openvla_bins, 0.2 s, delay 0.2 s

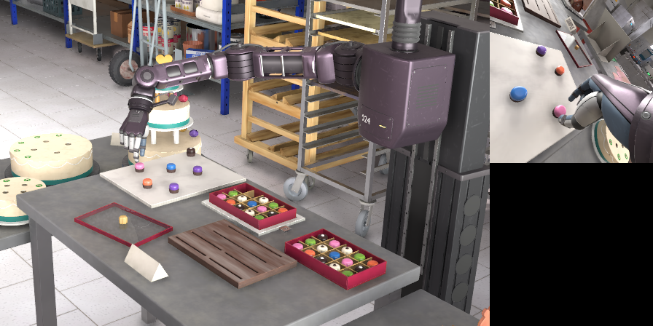R -274 -20 2120, -3 93 37, -20 35 -91, 19, tips 13 18 104, 13 61 105, 5 36 62, -8 34 55, -18 33 50. Base. Camera 828, 3 -93 -37

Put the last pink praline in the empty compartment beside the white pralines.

128 134 130 128 128 128 59 128 128 128 128 128 128 128 128 128 128 128 128 128 128 128 128 128 128
